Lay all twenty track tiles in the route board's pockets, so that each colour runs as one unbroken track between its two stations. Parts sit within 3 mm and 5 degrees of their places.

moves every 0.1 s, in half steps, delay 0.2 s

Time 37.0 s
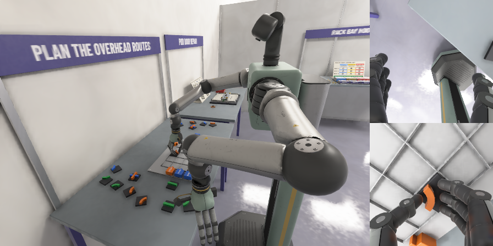C525 R475674513495600497409494459029t500474644i523520647m500521647r477521646e534572554 L507648358501600495478505597126t500576645i523426647m500426647r477426647e556555313

R518466529t500505501
R530472557500502500500t500507500
R544480585500504500500
R555490603500506500500e559484574
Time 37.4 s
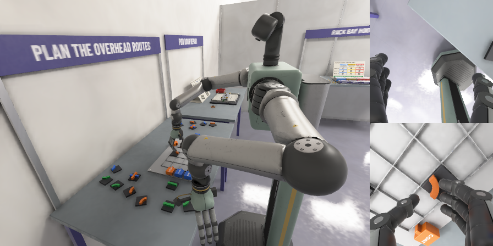C525 R478668519495600498409494459029t500474645i523520647m500521647r477521646e537568561 L507648358501600495478505597126t500576645i523426647m500426647r477426647e556555313

R556496609500506500500e568482574
R556498609499506498500
R556498604
R556500604500504500500
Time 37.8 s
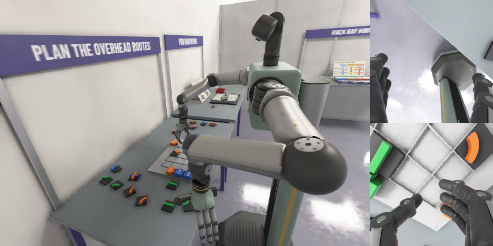C525 R490666542494600498407494463026t500477645i523520647m500521647r477521646e552565578 L508648358501600495478505597126t500576645i523426647m500426647r477426647e556555313

R558500608500506500500
R556498609500506500500e569486540
R555498607500504500500e565486534
R555498607500504500500e564488529
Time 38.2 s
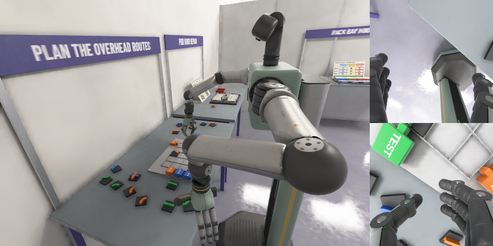C525 R501666565494600498406494467026t500477645i523520647m500521647r477521646e568563588 L508648358501600495478505597126t500576645i523426647m500426647r477426647e556555313

R556500604500506500500e557490524
R555500607500506500500
R557498606500504500500
R555498607502504499500
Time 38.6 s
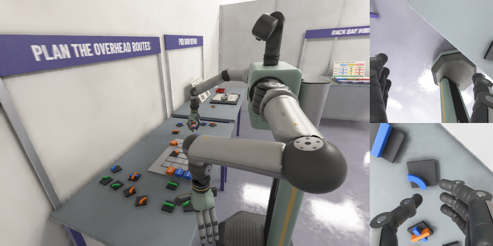C525 R514666591494600498405494470026t500477645i523520647m500521647r477521646e582560594 L508648358501600495478505597126t500576645i523426647m500426647r477426647e555555313

R554498605502506499500
R554500605500506500500
R554502605500506500500
R556504604
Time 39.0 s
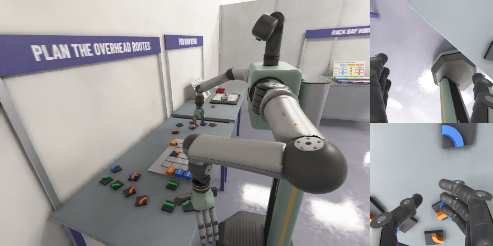C525 R524666611495600498404494473026t500477645i523520647m500521647r477521646e591560596 L508648358501600495478505597126t500576645i523426647m500426647r477426647e555555313

R556506604502504499500e496498500
R547510591502504499500e486502497
R531512563503504501500
R521512534
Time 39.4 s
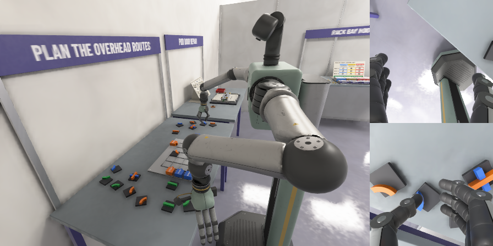C525 R535668633495600498403495476026t500477645i523520647m500521647r477521646e592560596 L508648359501600495478505597126t500576645i523426647m500426647r477426647e555555313

hold
R503498501500500500500
hold
hold
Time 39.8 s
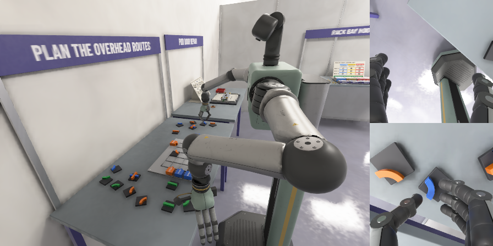C525 R537670638495600499403495477026t500477645i523520647m500521647r477521646e591561596 L508648359501600495478505597126t500576645i523426647m500426647r477426647e555555313

R500514496t500504500i500496500m500496500r500498501
R500528496t500505500i500495500m500495500r500496501
R500530496t500505500i500495500m500495500
R501524497t500505500i500495500m500494500r500494500
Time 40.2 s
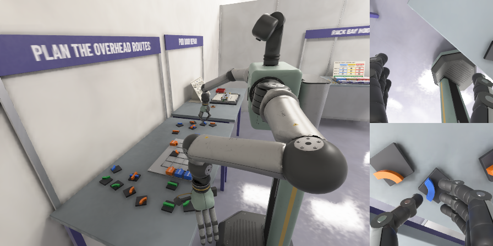C525 R537673638495600499403495478021t500479645i523518647m500518647r477520647e590563596 L508648358501600495478505597126t500576645i523426647m500426647r477426647e555555313

R502516499t500505500i500495500m500494500r500494500
R502508499t500505500i500495500m500494500r500494500
R502502499t500505500i500495500m500494500r500494500
Rt500501500i500495500m500499500r500494500
